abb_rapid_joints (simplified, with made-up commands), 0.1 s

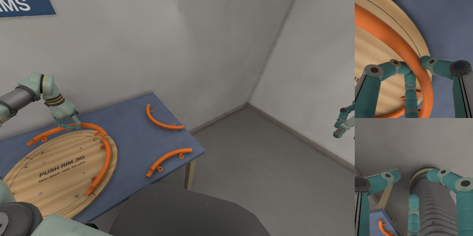R joints 119 56 -115 79 -112 113 -19, 521 -437 237, 0 0 -100, -100 -3 0, 46, tips 0 -32 147, 27 16 147, -27 16 147. L joints 68 77 -68 71 -128 106 -18, 424 635 78, 2 0 -100, 92 40 2, 11, tips 0 19 145, 6 -10 141, -5 -10 141. Torso joints 309. Base. Camera 105 22 569, 70 18 -69, 25 -97 0
T_ROB_R: MoveAbsJ [118.9,55.7,-114.8,78.7,-112.0,113.3,-19.0], v10, fine, tool0;
T_ROB_R: g_MoveTo 46.4;
T_ROB_R: Set_thumb [0.0,-31.5,146.8];
T_ROB_R: Set_index [26.8,15.6,146.7];
T_ROB_R: Set_middle [-26.8,15.6,146.7];
T_ROB_L: MoveAbsJ [67.7,77.3,-67.6,70.7,-128.4,106.0,-17.7], v10, fine, tool0;
T_ROB_L: g_MoveTo 11.5;
T_ROB_L: Set_thumb [0.0,18.7,145.0];
T_ROB_L: Set_index [5.9,-9.8,141.5];
T_ROB_L: Set_middle [-5.1,-9.9,141.4];
Set_torso [309.4];
Set_base [0.0,0.0,0.0];

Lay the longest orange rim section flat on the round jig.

T_ROB_R: MoveAbsJ [118.9,55.7,-114.8,78.6,-112.0,113.3,-19.1], v10, fine, tool0;
T_ROB_R: g_MoveTo 46.7;
T_ROB_R: Set_thumb [0.0,-30.7,146.2];
T_ROB_R: Set_index [27.1,15.8,146.9];
T_ROB_R: Set_middle [-27.0,15.8,146.9];
T_ROB_L: MoveAbsJ [62.4,80.3,-66.4,68.2,-123.8,99.9,-10.3], v300, fine, tool0;
T_ROB_L: g_MoveTo 12.7;
T_ROB_L: Set_thumb [0.0,-8.8,129.0];
T_ROB_L: Set_index [-15.1,8.2,121.5];
T_ROB_L: Set_middle [15.7,9.0,121.7];
Set_base [0.0,0.1,0.0];
